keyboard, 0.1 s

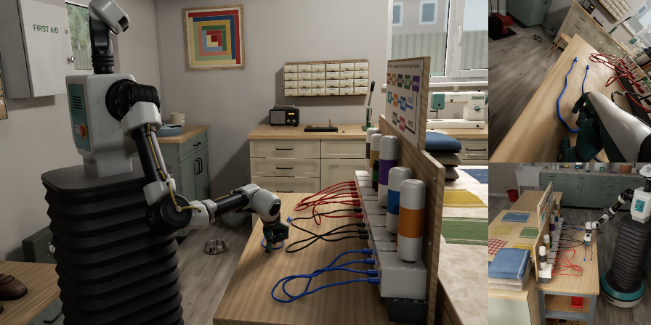R 73 594 1284, 0 100 0, 32 0 95, 31, tips 16 15 108, 16 79 108, 7 43 74, -10 40 66, -21 39 60. Base. Camera 593, -1 22 98, 100 4 0

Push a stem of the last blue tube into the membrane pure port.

> w2 x1
